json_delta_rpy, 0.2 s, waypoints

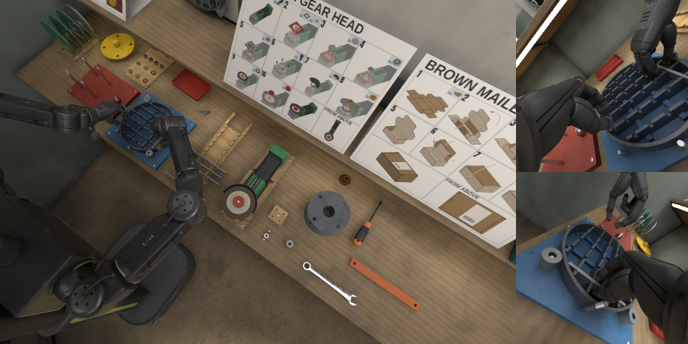R 552 75 46, 0 5 -100, 3 100 5, 5, tips 12 31 104, 20 48 105, 6 49 105, -9 36 47, -19 35 43. L 503 216 98, 18 0 -98, -98 1 -18, 15, tips 13 -26 104, 20 -53 105, 5 -53 105, -8 -34 55, -18 -33 50. Base. Camera 345 -504 1013, 29 18 -94, 57 -82 2

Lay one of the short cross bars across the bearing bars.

{"right": {"position": {"x": -0.1, "y": -0.8, "z": -0.5}, "rotation": {"roll": 0.1, "pitch": 0.0, "yaw": 0.0}, "grip": 0.22, "thumb": {"thumb_x": 1.0, "thumb_y": -8.0, "thumb_z": 0.0}, "index": {"index_x": 0.0, "index_y": 8.0, "index_z": -1.0}, "middle": {"middle_x": 0.1, "middle_y": 3.8, "middle_z": 0.0}, "ring": {"ring_x": 0.0, "ring_y": -1.0, "ring_z": 4.0}, "little": {"little_x": 0.0, "little_y": -1.0, "little_z": 3.0}}, "left": {"position": {"x": 0.1, "y": -0.2, "z": 0.1}, "rotation": {"roll": 0.1, "pitch": 0.0, "yaw": 0.0}, "thumb": {"thumb_x": 0.0, "thumb_y": 0.2, "thumb_z": 0.0}, "index": {"index_x": 0.0, "index_y": -0.5, "index_z": 0.0}, "middle": {"middle_x": 0.0, "middle_y": -0.2, "middle_z": 0.1}, "ring": {"ring_x": -0.1, "ring_y": -0.1, "ring_z": -0.5}, "little": {"little_x": 0.2, "little_y": 0.0, "little_z": 0.0}}}
